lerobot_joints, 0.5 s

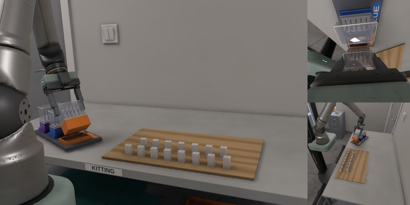R joints -22 29 11 106 -21 71 -22, 426 161 116, -19 -43 -88, 91 -41 0, 77. Torso joints 520. Base. Camera -342 -499 359, 88 41 -23, 41 -91 -5
{"j1.pos": -22.1, "j2.pos": 28.8, "j3.pos": 11.2, "j4.pos": 105.7, "j5.pos": -21.1, "j6.pos": 71.5, "j7.pos": -21.5, "grip.pos": 70, "t1.pos": 520.2, "forward.pos": 0.0, "left.pos": 0.0, "turn_left.pos": 0.0}

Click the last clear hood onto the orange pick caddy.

{"j1.pos": -19.2, "j2.pos": 32.2, "j3.pos": 12.0, "j4.pos": 100.3, "j5.pos": -16.6, "j6.pos": 78.7, "j7.pos": -26.5, "grip.pos": 66, "t1.pos": 520.3, "forward.pos": 0.0, "left.pos": 0.1, "turn_left.pos": 0.0}
